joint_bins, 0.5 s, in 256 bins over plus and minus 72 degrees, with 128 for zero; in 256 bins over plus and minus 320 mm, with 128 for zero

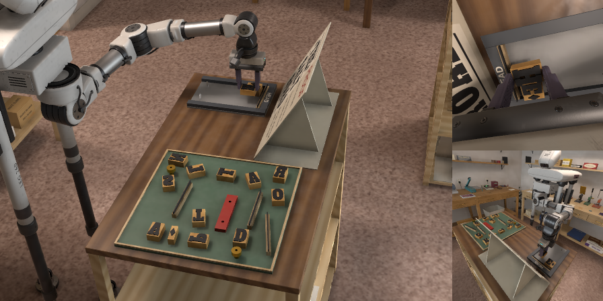R joints -81 95 81 77 86 99 92, 684 402 70, 1 -1 -100, -100 -3 -1, 49. Torso joints 612. Base. Camera 1181 -1363 1226, -25 75 -61, 96 28 -5

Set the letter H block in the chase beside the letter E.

128 128 129 123 129 127 134 93 128 128 128 128
